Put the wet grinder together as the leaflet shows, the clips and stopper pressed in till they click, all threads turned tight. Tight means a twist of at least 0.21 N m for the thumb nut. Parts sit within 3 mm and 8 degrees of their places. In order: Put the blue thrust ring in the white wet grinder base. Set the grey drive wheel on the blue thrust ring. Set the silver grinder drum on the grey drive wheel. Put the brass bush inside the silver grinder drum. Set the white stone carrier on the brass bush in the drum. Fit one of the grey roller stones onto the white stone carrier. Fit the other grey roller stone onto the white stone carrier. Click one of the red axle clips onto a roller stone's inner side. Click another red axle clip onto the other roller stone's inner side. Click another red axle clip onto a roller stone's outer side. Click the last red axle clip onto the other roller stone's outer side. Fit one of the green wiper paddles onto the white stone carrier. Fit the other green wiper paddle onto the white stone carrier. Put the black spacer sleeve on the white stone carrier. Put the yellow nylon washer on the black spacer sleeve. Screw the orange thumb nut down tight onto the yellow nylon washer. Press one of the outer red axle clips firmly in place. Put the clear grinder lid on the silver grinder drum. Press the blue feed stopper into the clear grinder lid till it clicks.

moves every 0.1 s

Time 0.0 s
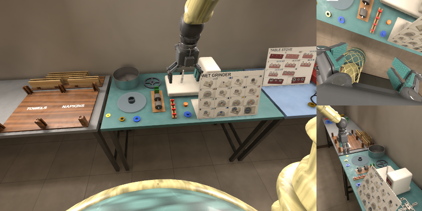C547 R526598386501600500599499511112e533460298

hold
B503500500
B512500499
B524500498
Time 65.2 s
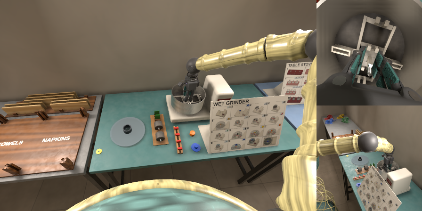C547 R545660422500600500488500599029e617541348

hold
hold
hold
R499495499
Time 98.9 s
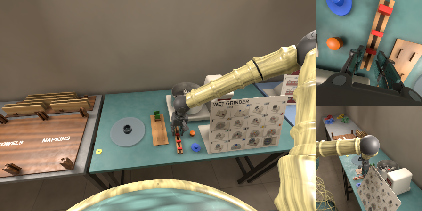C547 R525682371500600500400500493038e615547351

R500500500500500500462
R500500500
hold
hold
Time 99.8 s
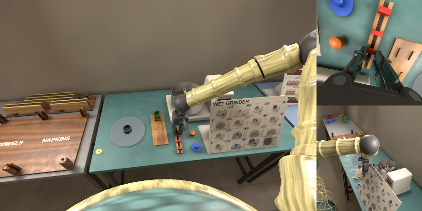C547 R526679371500600500400500494025e615546350

R502467508500513500500e512483488
R503457512500521500500e516480484
R504451514500528500500e513476483
R506449517499531500500e511474482
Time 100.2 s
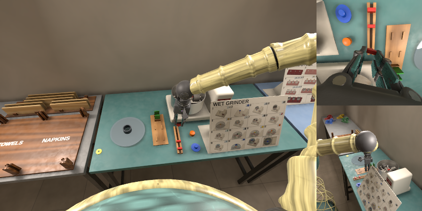C547 R527661376500600501404500528025e621537344

R506450520499532500500e509476483
R507453525499533500500e507478485
R510457531500533499500e505481488
R512468538500532499500
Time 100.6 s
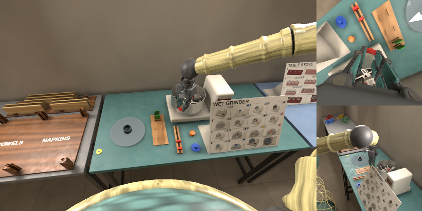C547 R531641388500600500428500570025e625528338

R514483545500532500500
R516493550500532500500e491499506
R517497552500532500500e490503509
R516501550500530499500e488504511
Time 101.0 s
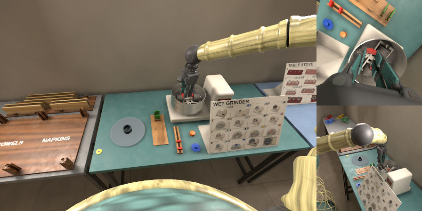C547 R538637409499600499469500595025e621527339

R515507546501526499500e486507513
R511514534501519499500
R506521519
R502523506
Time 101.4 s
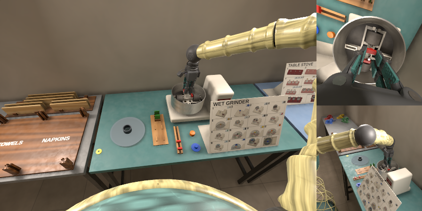C547 R542643421500600499491501600025e616530344

R500520501
R499513499
R499506499
hold
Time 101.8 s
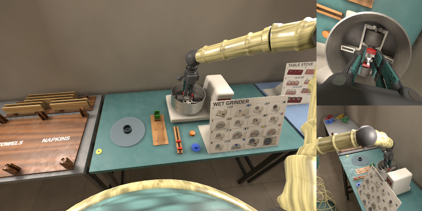C547 R542649422500600500490500600025e615533346

hold
hold
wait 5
R500501500
R499503500
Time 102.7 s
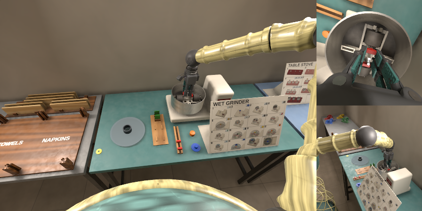C547 R542649422500600500490500600025e615533346

R499505500500501500500
R499505500
R498505500
R498505500
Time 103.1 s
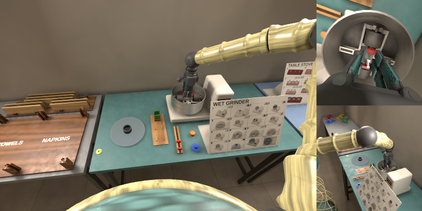C547 R542651422500600500491500600025e614534347

R499505500e502505501
R500504500
R500504500
R500504500
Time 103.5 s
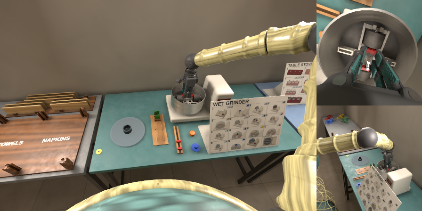C547 R542653422500600500491500600025e614535348

R499505499
R499505499
R500507499
R500509500
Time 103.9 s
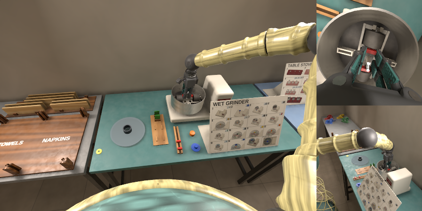C547 R542654423500600501491499600025e614536348

R500510500
R500500500500500500500
hold
hold
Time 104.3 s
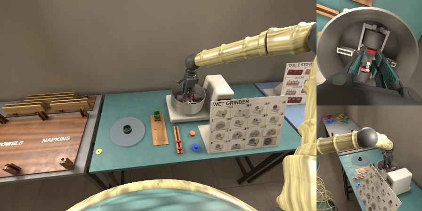C547 R542654422500600500491500600025e614535348

hold
hold
hold
R499501499500500500513
hold
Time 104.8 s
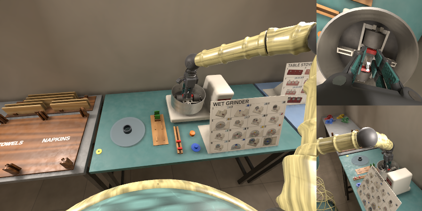C547 R542654422500600501491499600026e614535348

hold
hold
R500495500
R500489500
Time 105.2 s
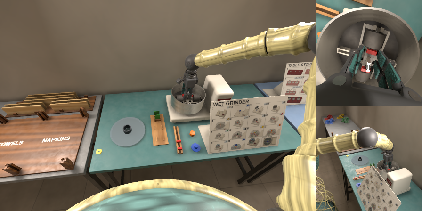C547 R542654422500600501491499600038e614535348

R499480500
R499470500e504488493
R498465494499503500500e506483489
R495466482499509500500e506478486
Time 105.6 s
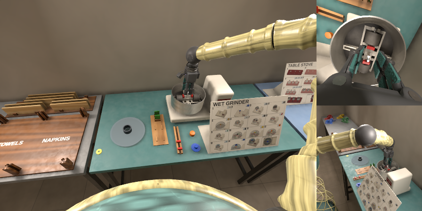C547 R541643421500600500492500600038e616530344

R491475469500517500500e507477484
R487487456500526500500e505476484
R485499448499532500500e501476486
R485507445499534500500e496477489
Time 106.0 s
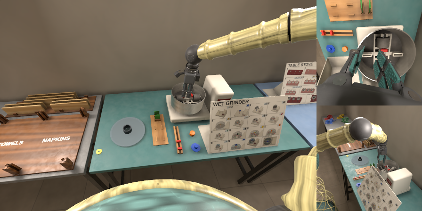C547 R537636404500600501528499596038e618519338

R485512446499534500500e492478492
R485516447499534500500e487480496
R486522450498534500500e482484501
R487530454498534500500e476488507
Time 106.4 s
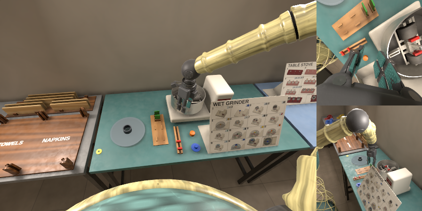C547 R531643382500600501571499571038e612510336

R488537459499534500500e470493514
R490542464499534500500e465499519
R491545469499533500500e462505523
R493544474499530500500e463509523
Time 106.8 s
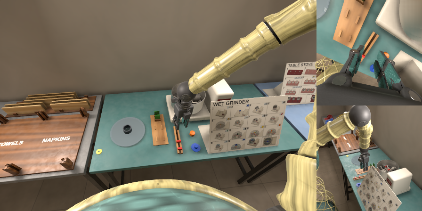C547 R527661366501600500596499528038e597509343

R494536479500523501500e469510519
R496525486500512501500e480509513
R498514492e490508508
R499506496e497505504
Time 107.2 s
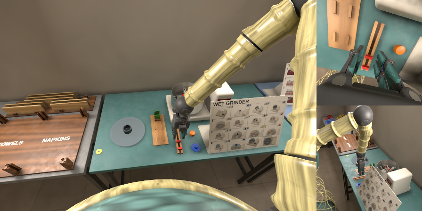C547 R526673360500600500600500507038e588513350

hold
hold
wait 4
R500500500
hold
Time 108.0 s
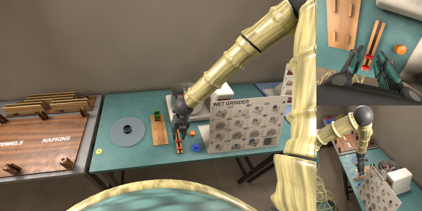C547 R526673359500600500600500507038e588514350

R501503501
R502508501
R502513502500499500500
R503515502
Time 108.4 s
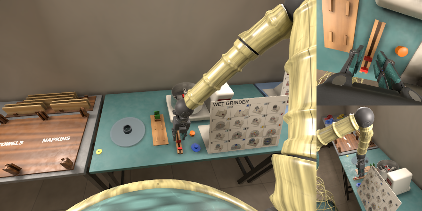C547 R526677360500600500600500508038e587516352

R502514501
R500511500
R500506499
R500502500
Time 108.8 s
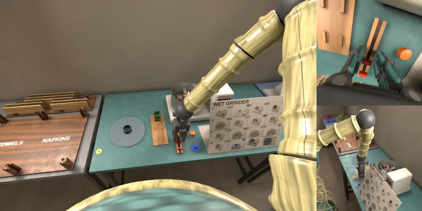C547 R527681360500600500600500508038e585519354

hold
hold
R499500500500500500462
Re502502500
hold
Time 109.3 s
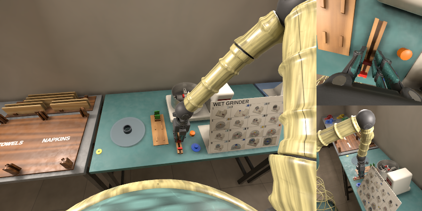C547 R527681360500600500600500508025e586520354

hold
R500499500
R500494500
R501486501
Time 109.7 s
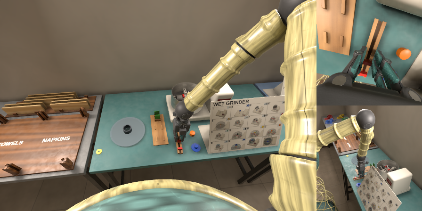C547 R527680360500600500600500508025e586519353

R505474508500493499500e514482486
R510462516500483499500e527479478
R514455522500476500500e539480472
R516452524500472500500e544485470
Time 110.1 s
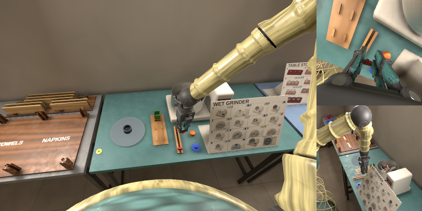C547 R532663368500600500594500534025e597510345

R516451527500470500500e546491471
R517451531500468500500e544497472
R520454537501467500500e540503476
R522460542501467499500e534509482
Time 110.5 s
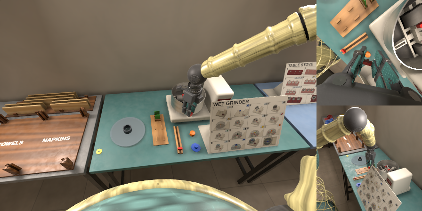C547 R539643382500600500568500573025e616509332

R525472548501467499500e526516492
R526486553500467499500e519523501
R527495557500467500500e513526507
R528498557501467500500e508526510
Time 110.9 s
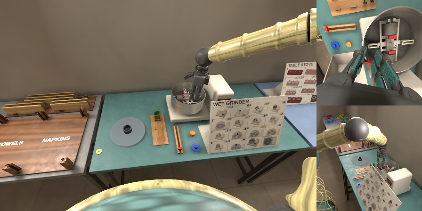C547 R550636404499600499525501597025e625518331

R529501554502470499500e505525511
R527507550502473499500e501525513
R520515538501481499500
R511522522501491500500
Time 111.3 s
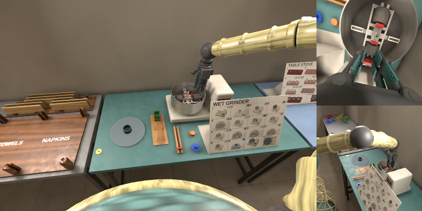C547 R560640423500600499491501600025e625528337

R504523509
R501520501
R499512499
R499506499
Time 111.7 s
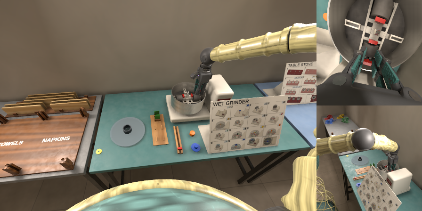C547 R561647424500600500491500600025e624532340

R499501500
hold
hold
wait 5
R499504500
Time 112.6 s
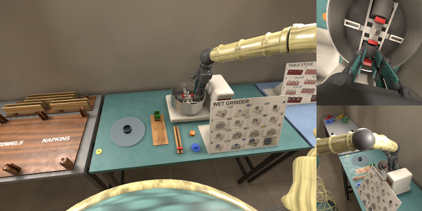C547 R561648424500600500491500600025e624532340

R499508500
R500509500e500506503
R500508500e501506502
R499507499e500504502
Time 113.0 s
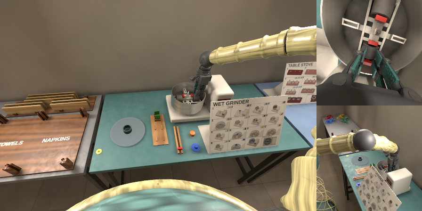C547 R561651424500600500491500600025e624534341

R499506499e499503502
Re500502501
hold
hold
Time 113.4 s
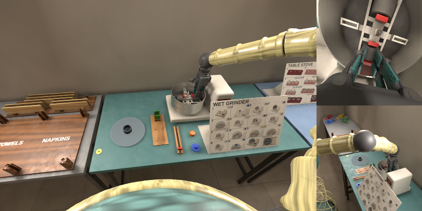C547 R561653424500600500491500600025e624535341

hold
hold
R499500500500499499510
R499500500500499499509
R499500500500500500500
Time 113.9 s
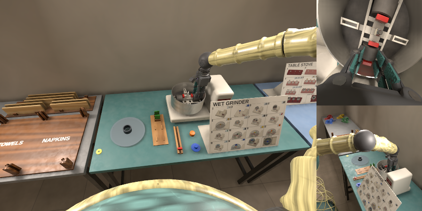C547 R560653424500600500490500599035e623535342

hold
R500499499
R500495499
R501492500500500501500
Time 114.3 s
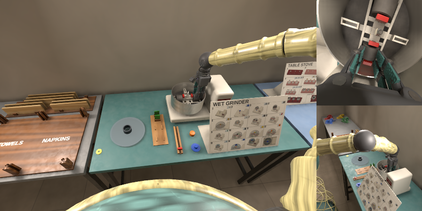C547 R561653424500600500490500600034e624535341

R503492500500500506500
R505495500499500509500
R506497500499500509500
R503498501499500507500
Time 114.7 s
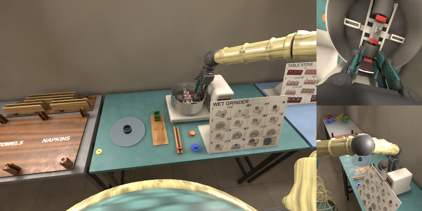C547 R562650424490599499490500600034e630538338

R500499500500500504500
R499499499
hold
R500499500
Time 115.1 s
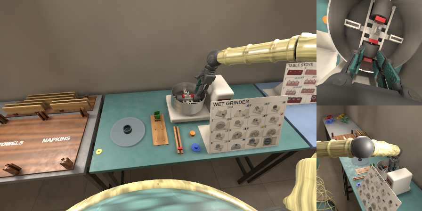C547 R563650424486599499490499599034e632539336

hold
hold
R499499500500500500466
hold
